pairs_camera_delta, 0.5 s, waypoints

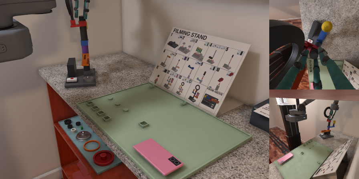R -250 -354 1172, -13 96 27, 24 -23 94, 38. Camera 1386, -1 -90 -43

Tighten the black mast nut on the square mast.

position x=+1 y=+1 z=+0 rotation rx=+0.0 ry=-4.1 rz=-1.9 grip=-13
